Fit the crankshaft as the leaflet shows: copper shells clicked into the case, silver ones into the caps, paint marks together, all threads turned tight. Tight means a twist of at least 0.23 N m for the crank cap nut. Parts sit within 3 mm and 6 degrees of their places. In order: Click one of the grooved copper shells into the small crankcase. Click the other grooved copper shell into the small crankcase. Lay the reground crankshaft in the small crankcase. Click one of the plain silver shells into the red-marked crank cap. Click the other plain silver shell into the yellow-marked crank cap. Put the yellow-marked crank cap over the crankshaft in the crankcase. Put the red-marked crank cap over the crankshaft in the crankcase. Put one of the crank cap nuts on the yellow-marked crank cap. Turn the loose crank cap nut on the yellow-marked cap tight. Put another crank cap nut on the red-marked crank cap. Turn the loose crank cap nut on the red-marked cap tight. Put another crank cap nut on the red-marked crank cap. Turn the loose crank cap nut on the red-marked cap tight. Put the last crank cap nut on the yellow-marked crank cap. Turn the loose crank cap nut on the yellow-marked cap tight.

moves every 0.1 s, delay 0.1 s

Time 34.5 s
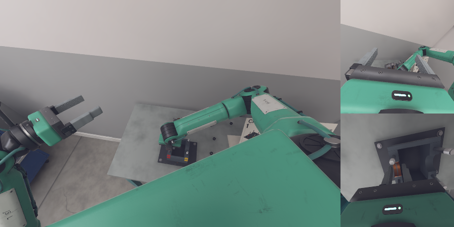C554 R501688325502600510599500484026e586602340 L445574313564512576576473441110e399643218 E478554

R500499499
hold
R500500499
R500502499
R501504499
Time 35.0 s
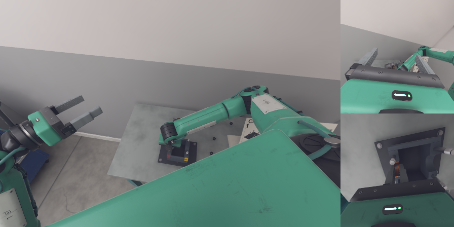C554 R501688325502600510599500484013e586602340 L445574313564512576576473441110e399643218 E478554

R501505499
R501505499
R501507499
R501510499
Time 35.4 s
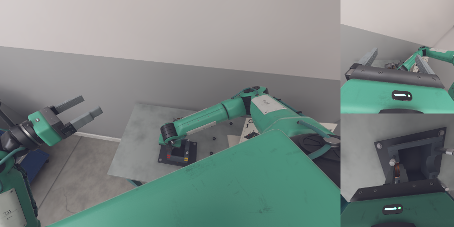C554 R501689325501599510599500484013e586603340 L445574313564512576576473441110e399643218 E478554

R501512499
R501513498
R501515498
R500500500500500500500
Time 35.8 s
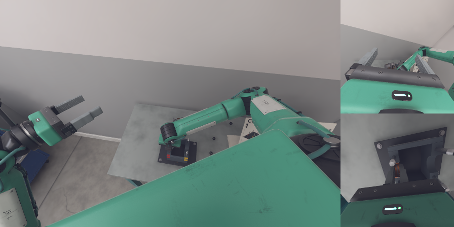C554 R501689326501599510599501484013e586603340 L444574314564512576576473441110e398643218 E478554

hold
R500500500
R501500498
hold
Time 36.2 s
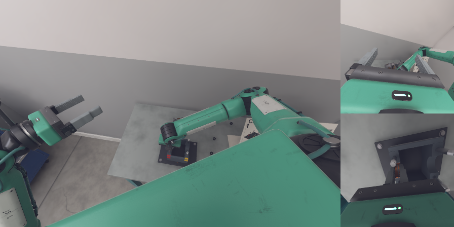C554 R501689325501600510599500484013e586603339 L445574313564512576576473441110e399643218 E478554

hold
R501499498500500500527
R501492498
R501483498
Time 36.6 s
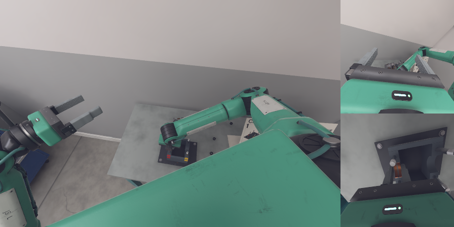C554 R501689325501600510599500484032e586603339 L445574313564512576576473441110e399643218 E478554

R501470499500498500500
R501461500501495501500e506480508
R501458502503488503500e510475509
R502460503505481505500
